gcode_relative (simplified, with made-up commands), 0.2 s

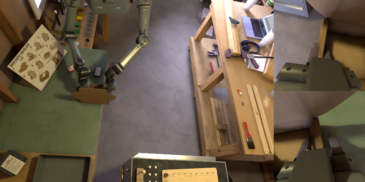R 617 -248 893, 53 -13 -84, -16 -99 5, 52. L 633 -41 886, 53 -8 -84, -15 -99 0, 13. Base. Camera 1219 -97 2238, -41 19 -89, 14 98 15

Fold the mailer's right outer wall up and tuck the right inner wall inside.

T1 G91 G1 X0.6 Y-4.9 Z-0.4 A-3.4 B0.5 C0.1 S12.8
T2 G91 G1 X0.0 Y0.0 Z0.0 A0.0 B0.0 C0.0 S6.5
